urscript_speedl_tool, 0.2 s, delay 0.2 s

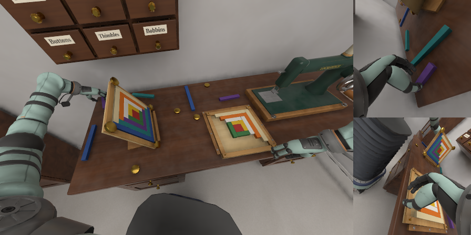R 359 437 131, 0 100 0, -98 0 19, 26, tips 13 20 104, 20 59 105, 6 59 105. L -455 470 474, -12 96 26, -92 0 -40, 32, tips 13 -17 104, 20 -62 105, 5 -62 105. Base. Head 11 41. Camera 514, -3 82 58, 100 4 0

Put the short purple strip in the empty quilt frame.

speedl(in_tool([0.000, 0.000, 0.000, 0.00, 0.00, 0.00]), a=5) # right
rq_move(174) # right
set_thumb([0.000, 0.000, 0.000]) # right
set_index([0.000, 0.000, 0.000]) # right
set_middle([0.000, 0.000, 0.000]) # right
speedl(in_tool([0.000, -0.002, -0.001, 0.00, 0.00, 0.00]), a=5) # left
rq_move(153) # left
set_thumb([0.000, 0.000, 0.000]) # left
set_index([0.000, 0.000, 0.000]) # left
set_middle([0.000, 0.000, 0.000]) # left
set_base([0.000, 0.000, 0.00])
set_head([0.00, 0.00])
